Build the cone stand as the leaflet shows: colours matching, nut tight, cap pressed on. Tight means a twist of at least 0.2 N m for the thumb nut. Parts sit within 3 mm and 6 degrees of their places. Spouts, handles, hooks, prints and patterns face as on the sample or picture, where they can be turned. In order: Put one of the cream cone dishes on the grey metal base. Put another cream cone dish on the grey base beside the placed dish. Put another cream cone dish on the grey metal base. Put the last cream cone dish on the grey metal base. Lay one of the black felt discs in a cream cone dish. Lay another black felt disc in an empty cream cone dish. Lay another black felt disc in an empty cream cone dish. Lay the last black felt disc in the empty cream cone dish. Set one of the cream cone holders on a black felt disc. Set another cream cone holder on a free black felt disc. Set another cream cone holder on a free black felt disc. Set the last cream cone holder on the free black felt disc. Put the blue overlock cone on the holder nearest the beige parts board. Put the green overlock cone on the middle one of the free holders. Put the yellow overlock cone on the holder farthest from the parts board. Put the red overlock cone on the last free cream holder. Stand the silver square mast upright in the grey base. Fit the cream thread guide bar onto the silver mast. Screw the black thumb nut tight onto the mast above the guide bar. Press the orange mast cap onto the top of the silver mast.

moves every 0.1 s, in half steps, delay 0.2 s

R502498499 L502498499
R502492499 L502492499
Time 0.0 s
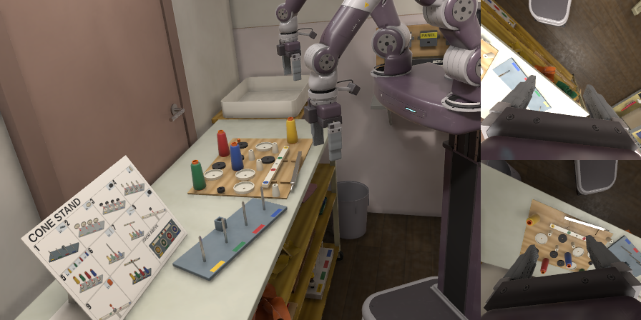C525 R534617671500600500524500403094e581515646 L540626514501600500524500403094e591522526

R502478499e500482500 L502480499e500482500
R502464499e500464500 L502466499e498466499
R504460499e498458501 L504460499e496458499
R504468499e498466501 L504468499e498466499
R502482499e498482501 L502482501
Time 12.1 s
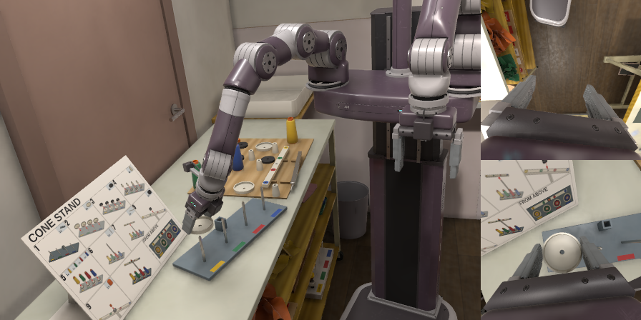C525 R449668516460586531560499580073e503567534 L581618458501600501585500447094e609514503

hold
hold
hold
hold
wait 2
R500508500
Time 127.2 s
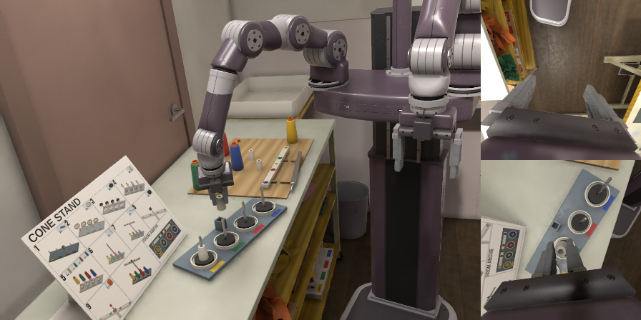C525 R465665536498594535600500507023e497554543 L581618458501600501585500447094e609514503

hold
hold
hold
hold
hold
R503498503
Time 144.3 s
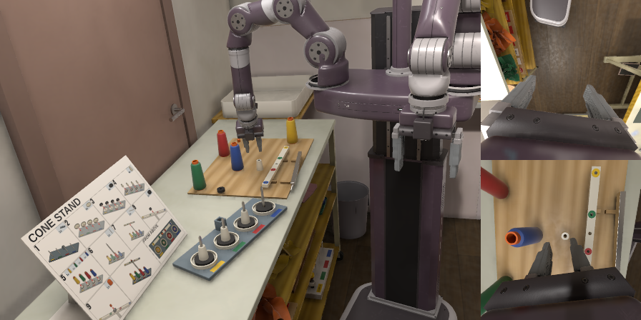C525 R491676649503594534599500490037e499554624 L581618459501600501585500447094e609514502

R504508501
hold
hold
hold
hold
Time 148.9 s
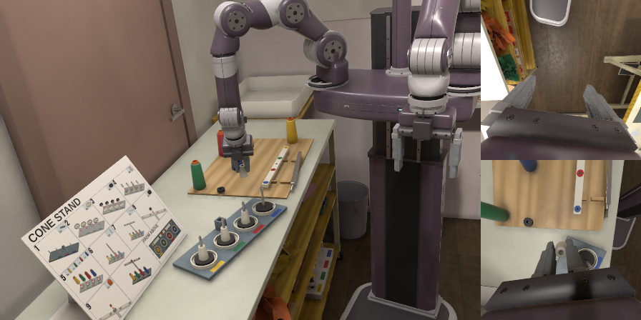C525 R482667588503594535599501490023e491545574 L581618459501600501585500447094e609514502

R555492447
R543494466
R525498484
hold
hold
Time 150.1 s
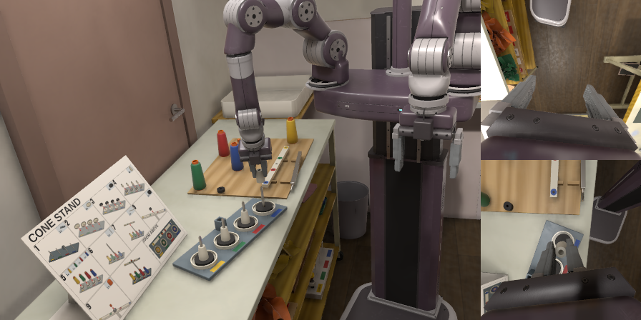C525 R495665573503594534599500490023e499542557 L581618459501600501585500447094e609514503

R501508502
R499518502
R500522500
R500520500
R500520500
R502522501
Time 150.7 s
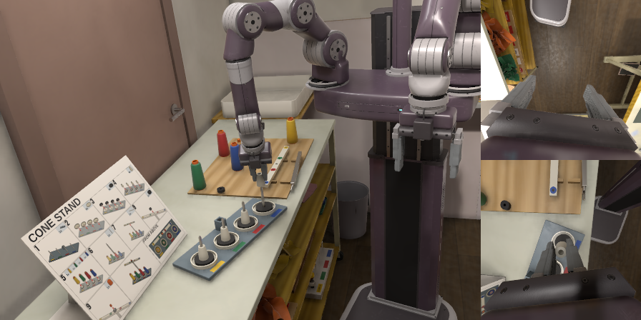C525 R494669573504594534599500490023e498545557 L581618459501600501585500447094e609514503

R502534501
R503548503
R501556502
R502556501
R502546501
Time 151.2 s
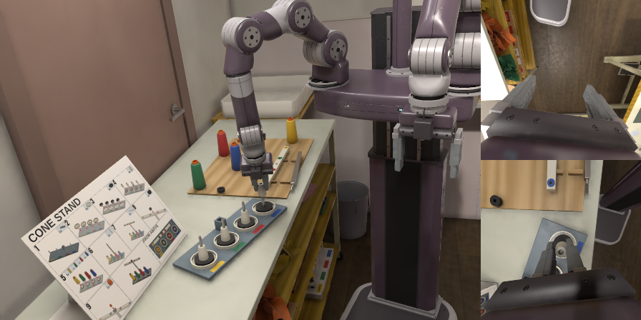C525 R494679573504594534599500490023e496554556 L581618459501600501585500447094e609514503

R500532500499500502510
R502514501500500500509
R502502501
R502498501
hold
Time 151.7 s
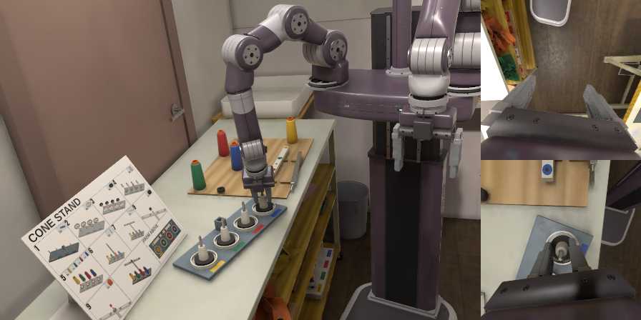C525 R494688573504594535599500490032e495565555 L581618459501600501585500447094e609514503

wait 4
R501476502
R501452502
R501424504
R500406515500500500523
R492408541502500501500
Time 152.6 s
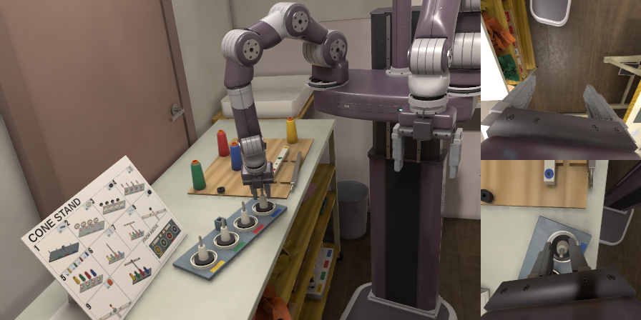C525 R494683573504594534599500490032e495560555 L581618459501600501585500447094e609514503

R484426570504500499500
R477458595507500498500
R475484609509500498500
R474498613508500500500
R471500615508500500500
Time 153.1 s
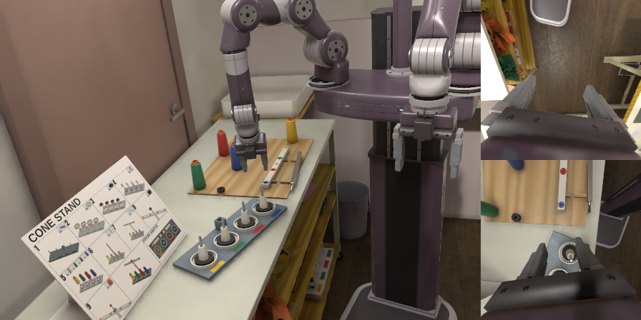C525 R491664586504593536599500490055e496541568 L581618459501600501585500447094e609514503

R473500615508500500500
R474500613508500500500
R474500613508500500500
R471500615508500500500
R471500615508500500500
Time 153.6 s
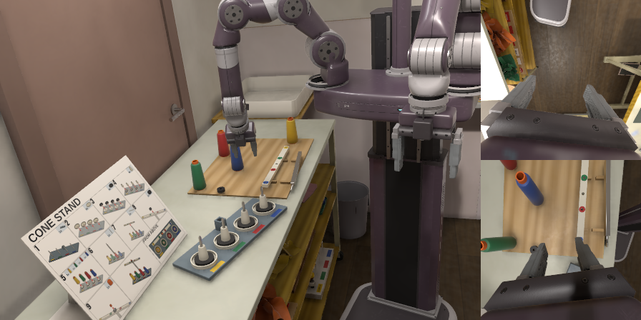C525 R483664616505591541599500490055e491543592 L581618459501600501585500447094e609514503

R472502613508500500500
R473500611510500501500
R474500605508500500500
R481498582506498502500
R488498557506498502500
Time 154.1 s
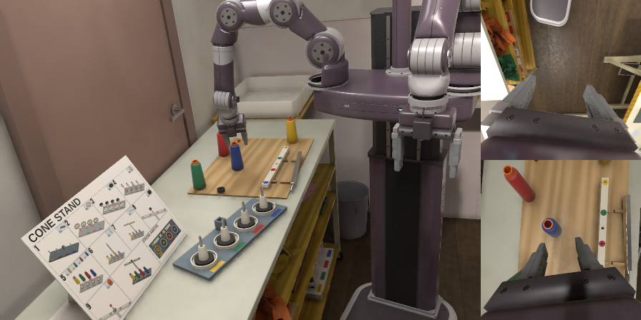C525 R475665645505588547599500489055e490548612 L581618459501600501585500447094e609514502

R494498529
R499498510
hold
hold
hold
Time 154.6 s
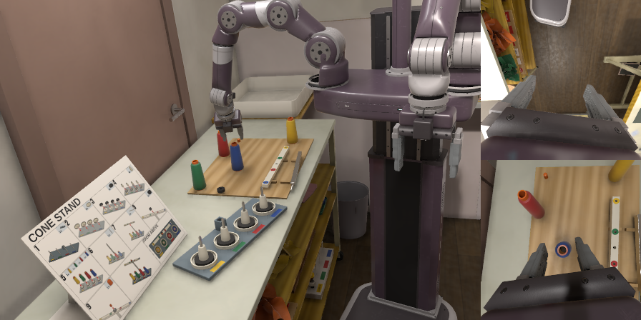C525 R472665658505587550599500490055e491550620 L581618459501600501585500447094e609514502

R502518499
R501538496
R501552496
R502554499
R502552499
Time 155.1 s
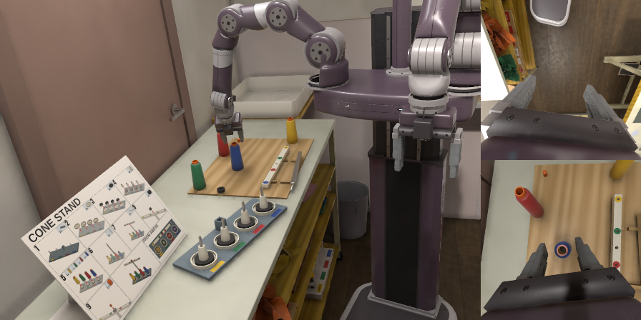C525 R472669658505586550599500490055e490554620 L581618459501600501585500447094e609514502

R502542499e486540506 Le500502500
R502522499
hold
R502498501
R502498501500500500496
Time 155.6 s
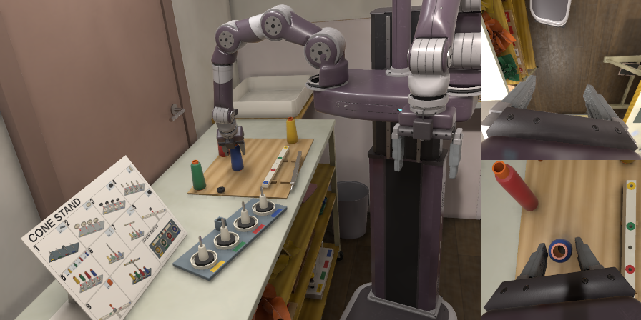C525 R472681658505586550599500490055e487565621 L581618459501600501585500447094e609514502

hold
R502498501500500500496
hold
R502498501500500500496
hold
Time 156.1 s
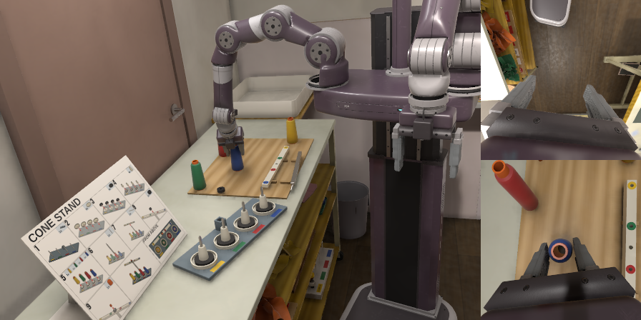C525 R472681658505586550599500490047e487565621 L581618459501600501585500447094e609514503

R502498501500500500496
hold
R504498499499500502496
hold
R502498501500500500500
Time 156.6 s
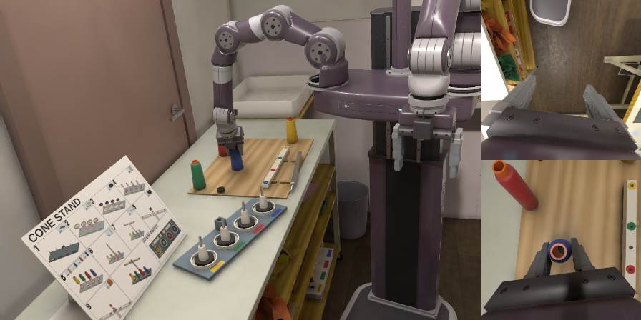C525 R472681658505586550599500490040e487565621 L581618459501600501585500447094e609514503

hold
hold
hold
R502476501
R502452499
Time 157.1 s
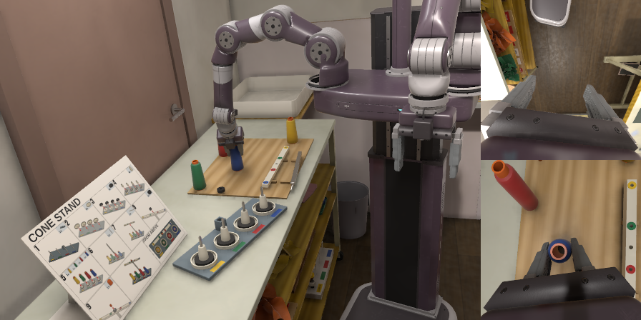C525 R472681658505586550599500490040e487565621 L581618459501600501585500447094e609514503

R509428484500498500500
R514418465500494500500
R521430433500488500500
R528454408501484498500
R530470396501482498500
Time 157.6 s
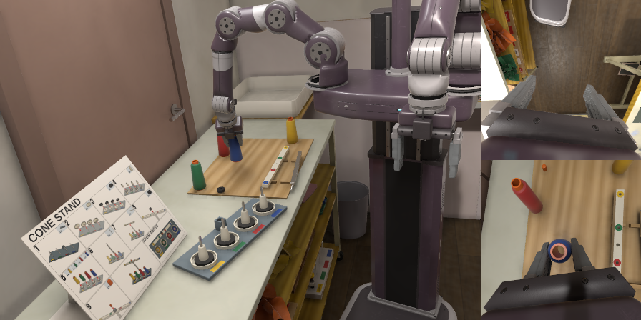C525 R472668654503586550600501492040e489552618 L581618459501600501585500447094e609514502

R528474394499482498500
R531474392498482499500
R533474393498482499500
R533474393498482499500
R533476393499480498500
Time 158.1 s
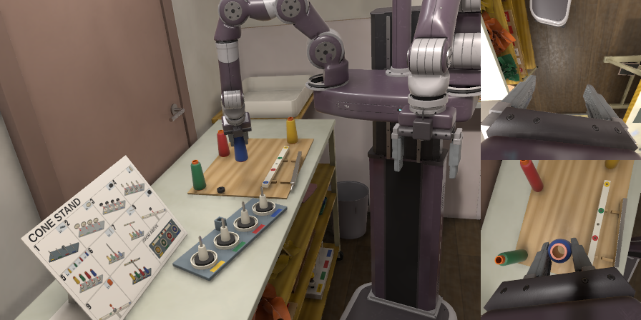C525 R479659627495586551600500508040e493541597 L581618459501600501585500447094e609514503

R533476393499480498500
R530474394498482499500
R530474394498482499500
R530476394500482500500
R528480396500482500500
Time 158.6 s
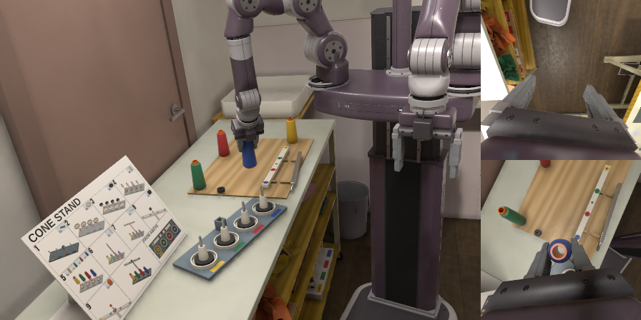C525 R487652599487586549597500526040e502534573 L581618459501600501585500447094e609514503

R527490406498482499500
R521512435499488498500
R511528468499494498500
R503522488
R501508498
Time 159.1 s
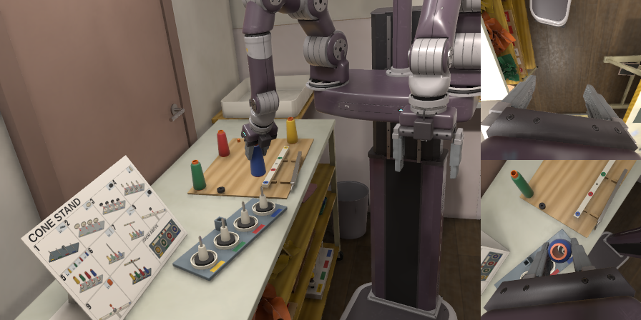C525 R493649574480586546592500540040e512531554 L581618458501600501585500447094e609514503

hold
hold
hold
hold
hold
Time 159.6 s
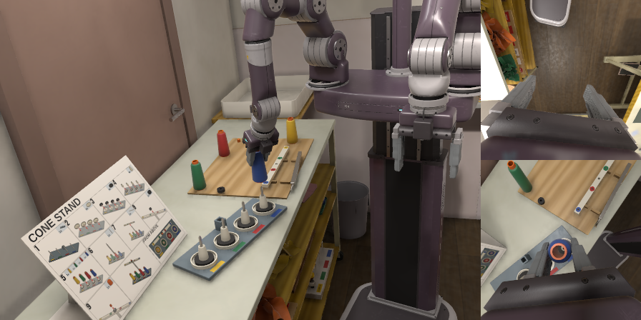C525 R494653572480587546591500541040e512534552 L581618459501600501585500447094e609514503

hold
hold
R502508501
R500518500
R500522500
R500522500
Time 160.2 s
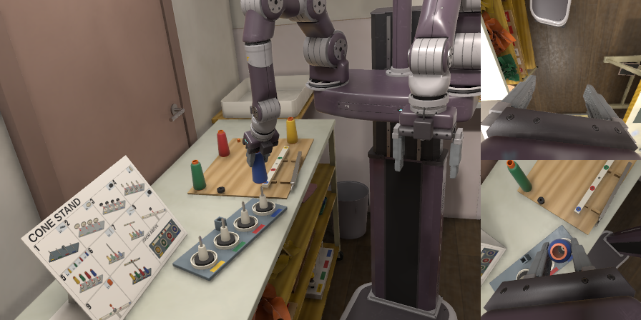C525 R493654572480587546591500541040e511535552 L581618459501600501585500447094e609514503

R500520500
R501518502
R503520503
R502522501
R502534501
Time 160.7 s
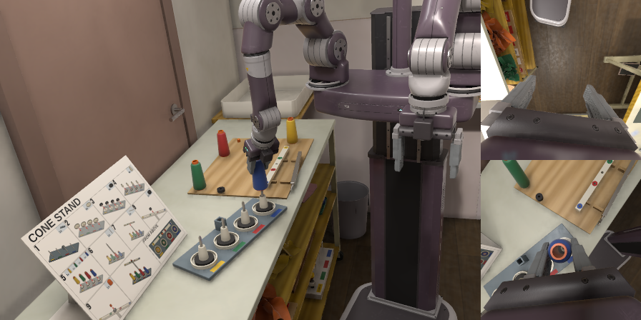C525 R493660572480587546591500541040e509541550 L581618459501600501585500447094e609514503

R502548501
R502556501
R502554501
R501544502
R501530502499500502510
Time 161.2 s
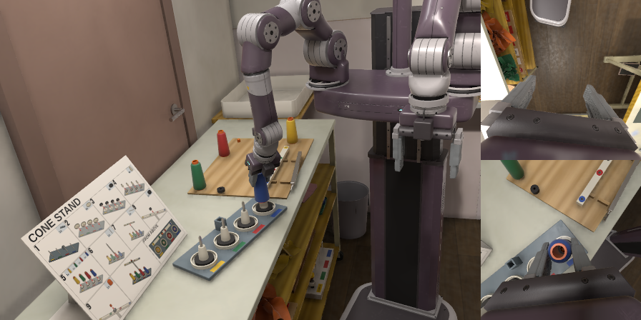C525 R493672572480586546591499541040e507552547 L581618459501600501585500447094e609514503

R502514501
hold
hold
hold
hold
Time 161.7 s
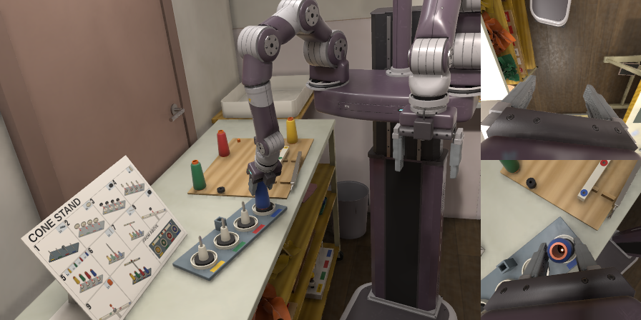C525 R493678572479586546591500540050e506559546 L581618459501600501585500447094e609514503

R501498502500500500496
hold
R502498501500500500496
hold
R502498501500500500496
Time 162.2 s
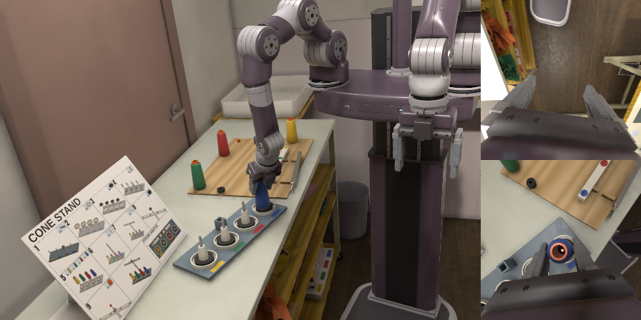C525 R493678572479586546591500540042e506559546 L581618459501600501585500447094e609514503

hold
hold
R504496501
R506494502498500499496
R504498501
R504502501500500500510
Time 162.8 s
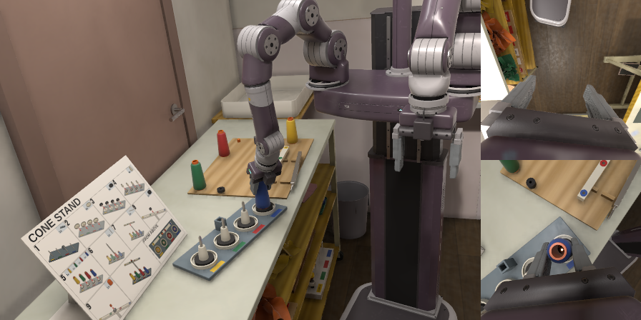C525 R493678572480586546591500540040e506559546 L581618459501600501585500447094e609514503

hold
hold
hold
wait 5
R501498502500500500496
hold
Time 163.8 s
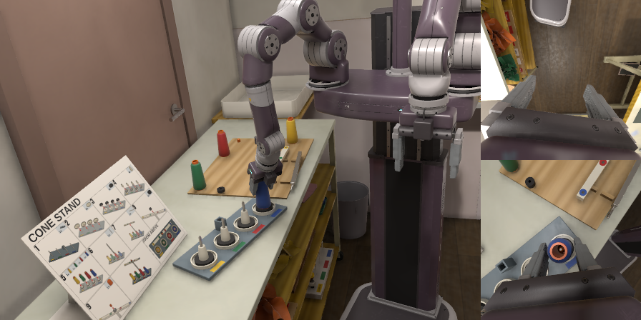C525 R494678572480587546591500541050e506559546 L581618459501600501585500447094e609514503

R502498501500500500496
hold
R502500501500500500496
hold
R501500502500500500496
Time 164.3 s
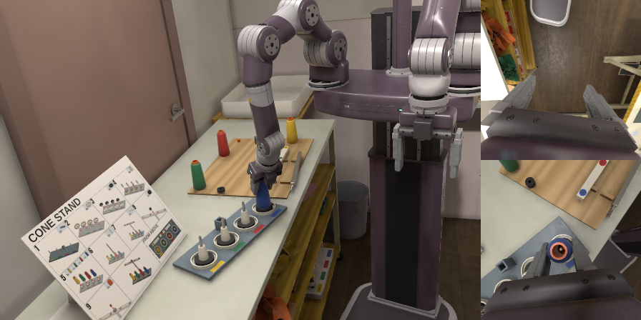C525 R494678572480587546591500540042e506559546 L581618459501600501585500447094e609514503

hold
R499500502
R498500499
R498500499500500500510
R498500499
hold
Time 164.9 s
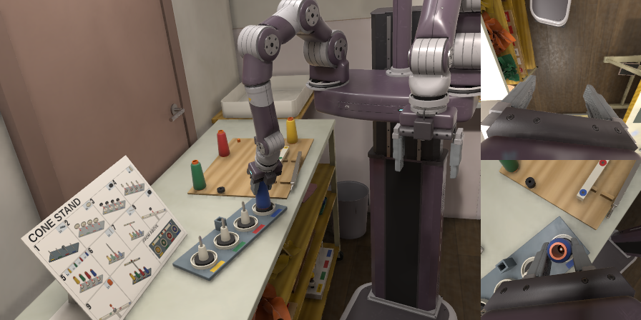C525 R494678572480586546591500540040e506559546 L581618459501600501585500447094e609514503

hold
hold
hold
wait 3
R501478502
R501454502
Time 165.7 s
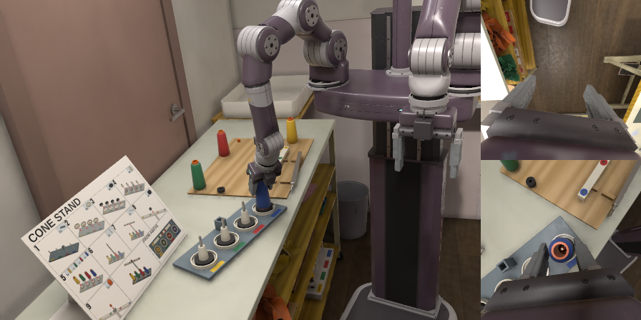C525 R493678572480586546591500540050e506559546 L581618459501600501585500447094e609514503

R499426504
R493410509500498500504
R476412526
R455428548
R437458567
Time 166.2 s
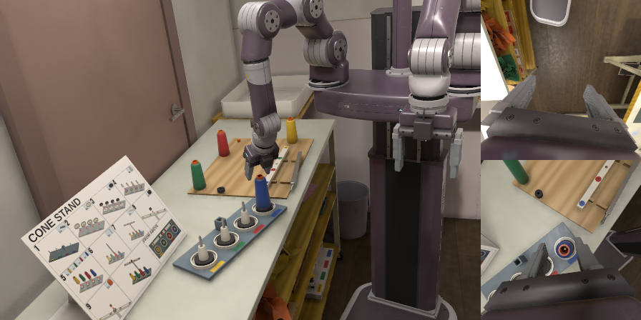C525 R492662573479587545591500542054e508545549 L581618459501600501585500447094e609514503

R424486576e449492569
R419502579e447510568
R421506579e451516569
R423506580e457518569
R422506577e460518566
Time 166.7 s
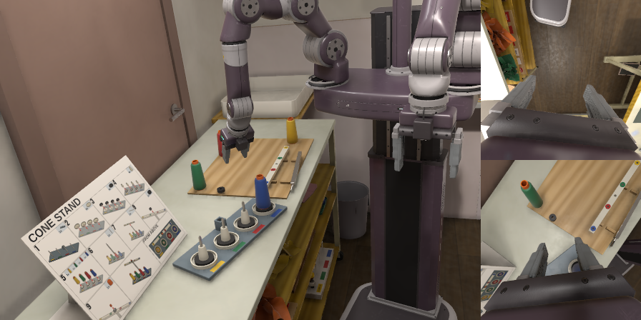C525 R473655591480587545591499541054e499537567 L581618459501600501585500447094e609514502

R422508577e463522564
R421506579e465522563 Le499502498
R421506579
R422508577
R425514574
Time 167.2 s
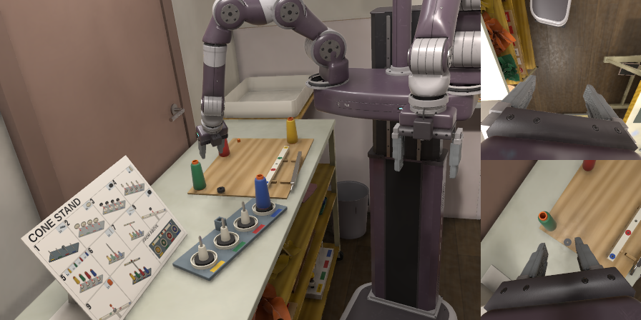C525 R452657611480587546591499541054e488542585 L581618459501600501585500447094e609514502

R435520567
R458528546
R479532523
R493522509
R499506502499500502500
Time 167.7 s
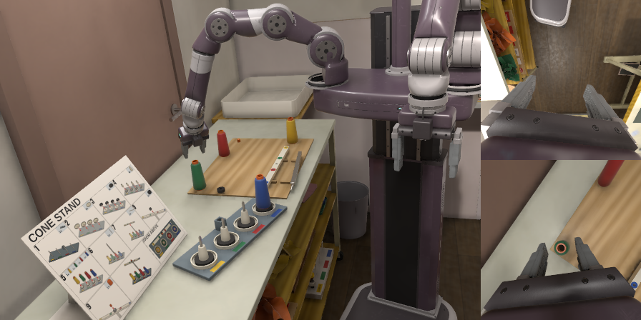C525 R436664627481587546591499541054e481551597 L581618459501600501585500447094e609514502

hold
hold
hold
R503516497
R505536495
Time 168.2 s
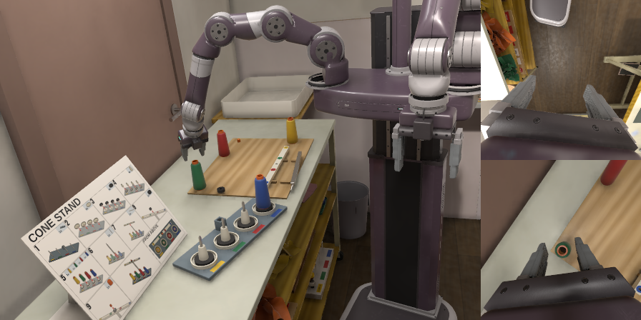C525 R436665627480587546591500541054e480554598 L581618459501600501585500447094e609514502

R505550495
R502554499
R502548501
R504540501
R504522501
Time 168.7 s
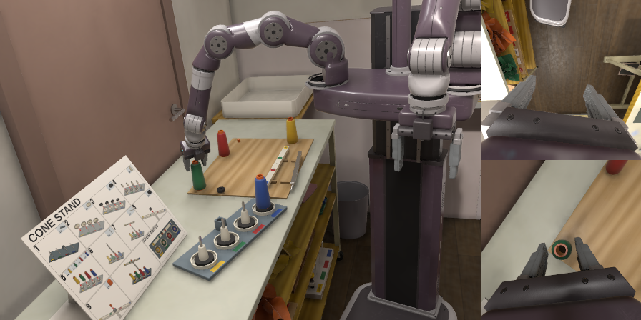C525 R436677626480587546591499541054e479563598 L581618459501600501585500447094e609514502

hold
hold
R502498501499500502496
R502498501
R502498501500500500496
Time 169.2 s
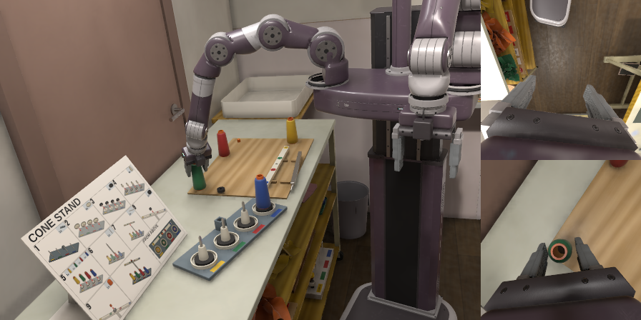C525 R436681626480587546591500541053e478569598 L581618459501600501585500447094e609514502

hold
R502496499500500500496
hold
R504498501500500500496
hold
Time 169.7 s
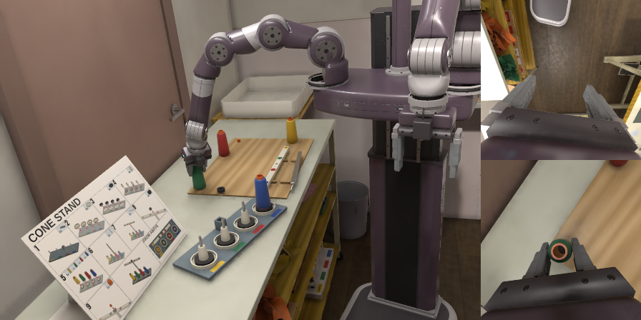C525 R436681626480587546591500541042e478569598 L581618459501600501585500447094e609514502

R504498501500500500496
hold
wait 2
R502478499
R505458489
R515454456500498500500
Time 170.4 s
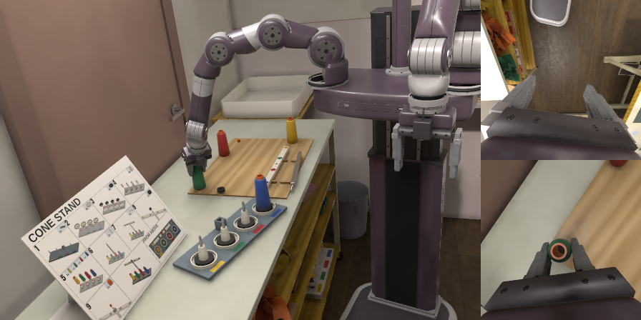C525 R436681626480587546591500541040e478569598 L581618459501600501585500447094e609514502

R526460424500496500500
R532466403500494500500
R532470395500494500500
R533474393500494500500
R534474395
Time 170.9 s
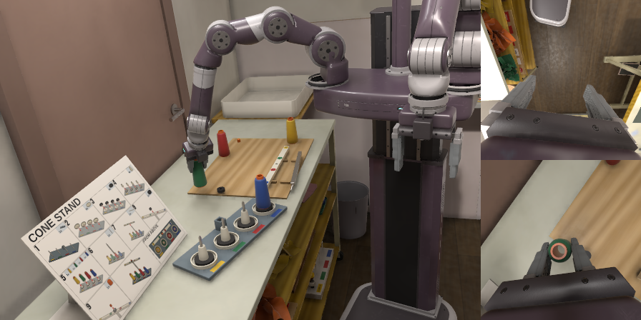C525 R440671612478586545590500543040e481558588 L581618459501600501585500447094e609514502

R534474395501496498500
R533474393500494500500
R533474393498494499500
R533474393498494499500
R532472395500494500500
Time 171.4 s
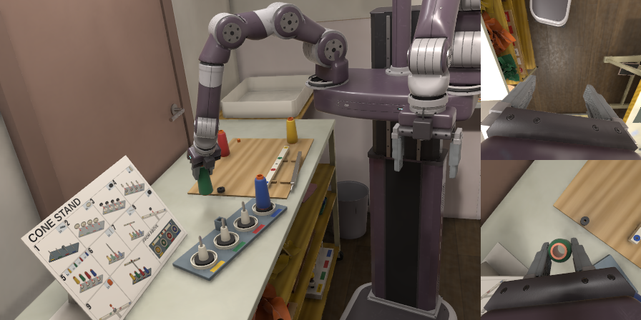C525 R448665584476586545588500548040e487551567 L581618459501600501585500447094e609514502

R531472392500494500500
R531474392498494499500
R533474393
R532474397500496500500
R530476402500494500500
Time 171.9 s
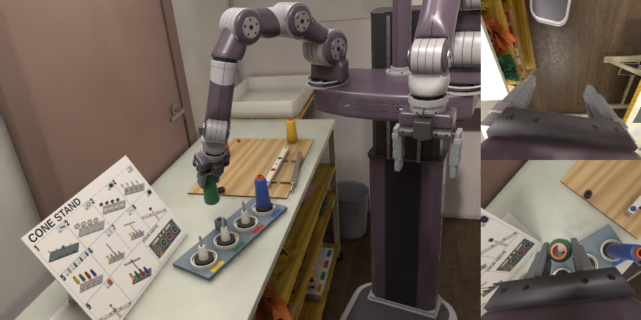C525 R456658555473586543585500553040e497547550 L581618459501600501585500447094e609514502

R524482424
R515486448498498499500
R508492473
hold
hold
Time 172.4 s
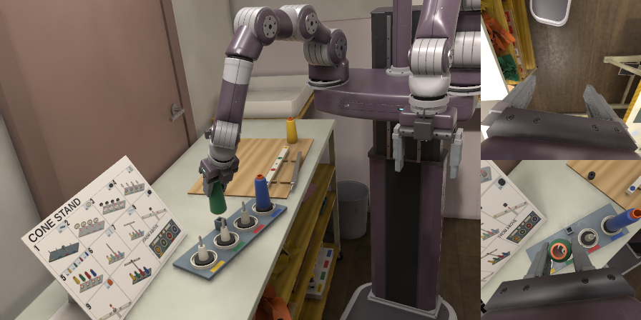C525 R463653533472586542583500556040e506547539 L581618458501600501585500447094e609514503

hold
hold
hold
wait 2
R506508502
R510516503
